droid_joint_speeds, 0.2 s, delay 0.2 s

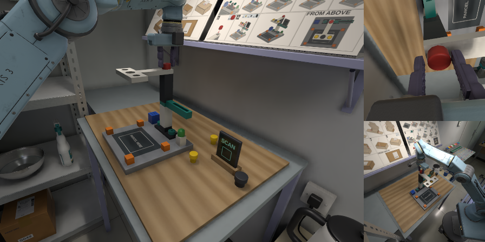R joints 9 42 -20 43 -27 119 64, 648 -178 296, 0 1 -100, -79 61 0, 35. Torso joints 466. Camera 43 -358 392, 87 19 -44, 24 -97 5

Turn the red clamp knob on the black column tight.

[0.09, -0.08, 0.43, 0.11, -0.24, -0.10, -1.84, 0.51, 0.000]
